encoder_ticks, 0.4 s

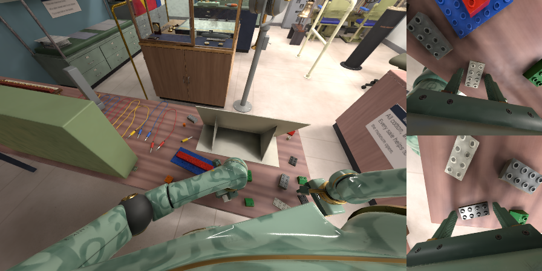R joints -2 98 -64 123 48 -36 -15, 150 -454 13, 0 0 -100, 99 -12 0, 81. L joints 38 -13 -82 78 72 -118 -51, 261 -144 14, -1 1 -100, 8 -100 -1, 49. Torso joints 384. Base. Camera 124 -17 614, 60 -14 -79, -23 -97 0
2029,3163,1320,3451,2599,1641,1873,81,2485,1895,1115,2938,2865,704,1463,49,384,0,0,2048

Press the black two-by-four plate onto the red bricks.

2028,3160,1320,3448,2599,1641,1872,41,2485,1895,1115,2935,2862,708,1460,9,384,0,0,2048
